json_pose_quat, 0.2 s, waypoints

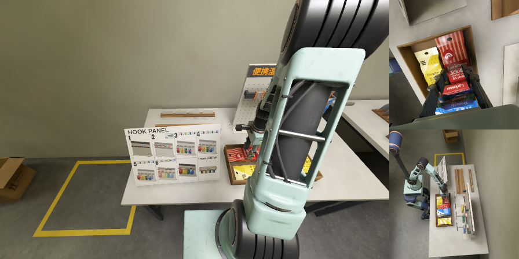R 389 -153 96, 0 -4 -100, 100 3 0, 46. Base. Camera -2 133 715, 66 -1 -75, -2 -100 0
{"arm": {"position": [0.389, -0.153, 0.096], "rotation": [0.016, 0.695, 0.719, -0.014], "gripper": 0.046}, "base": [0.000, 0.000, 0.000]}

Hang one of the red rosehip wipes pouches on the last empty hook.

{"arm": {"position": [0.390, -0.130, 0.115], "gripper": 0.086}}
